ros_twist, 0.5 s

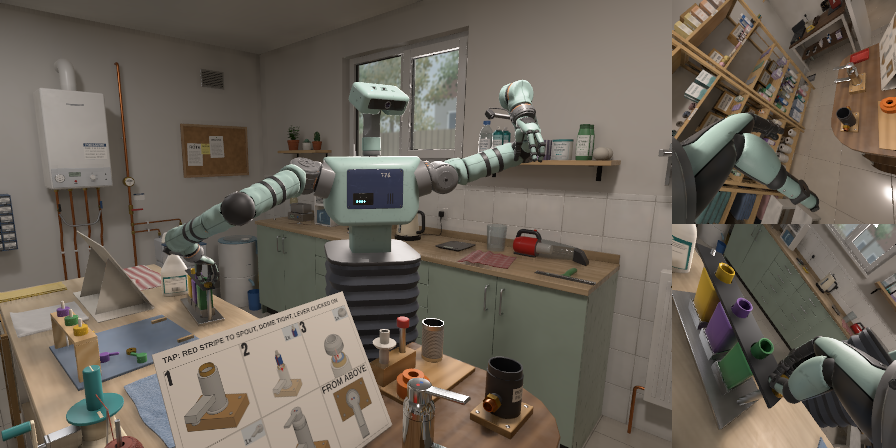R 13 -577 141, -1 0 -100, -78 62 0, 3, tips 20 36 101, 18 47 103, 3 56 105. L 317 363 562, 0 0 -100, -100 0 0, 81, tips 13 10 103, 18 -89 104, 3 -90 105. Base. Camera 1360 -245 571, -98 8 -17, 9 100 -1

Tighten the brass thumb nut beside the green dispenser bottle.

right_twist: {linear: {x: -0.003, y: 0.003, z: 0.000}, angular: {x: 0.00, y: 0.00, z: 0.00}}
right_gripper: {position: 0.013}
right_thumb: {thumb_x: -0.005, thumb_y: -0.055, thumb_z: 0.025}
right_index: {index_x: 0.005, index_y: 0.028, index_z: 0.011}
right_middle: {middle_x: -0.002, middle_y: 0.033, middle_z: 0.012}
left_twist: {linear: {x: -0.002, y: 0.003, z: 0.000}, angular: {x: 0.00, y: 0.00, z: 0.00}}
left_gripper: {position: 0.081}
left_thumb: {thumb_x: 0.000, thumb_y: 0.000, thumb_z: 0.000}
left_index: {index_x: 0.000, index_y: 0.000, index_z: 0.000}
left_middle: {middle_x: 0.000, middle_y: 0.000, middle_z: 0.000}
cmd_vel: {linear: {x: 0.000, y: 0.000}, angular: {z: 0.000}}
